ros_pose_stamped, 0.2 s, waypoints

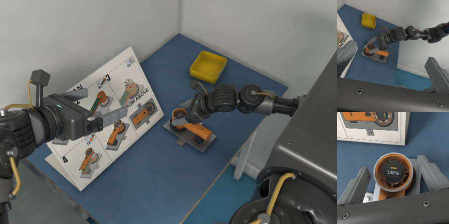R 526 -197 73, 69 20 -70, 28 -96 0, 76. L 494 155 480, -7 -92 -38, -99 0 17, 110. Camera 94 457 1030, 38 -51 -77, -80 -60 0
right_pose: {position: {x: 0.5261, y: -0.1973, z: 0.0728}, orientation: {x: -0.912, y: -0.130, z: -0.384, w: 0.054}}
right_gripper: {position: 0.0760}
left_pose: {position: {x: 0.4942, y: 0.1554, z: 0.4800}, orientation: {x: 0.619, y: -0.556, z: 0.339, w: 0.439}}
left_gripper: {position: 0.1100}

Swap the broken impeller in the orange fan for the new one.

right_pose: {position: {x: 0.5262, y: -0.1970, z: 0.0728}, orientation: {x: -0.913, y: -0.126, z: -0.385, w: 0.053}}
right_gripper: {position: 0.0360}
left_pose: {position: {x: 0.4943, y: 0.1552, z: 0.4797}, orientation: {x: 0.619, y: -0.556, z: 0.339, w: 0.439}}
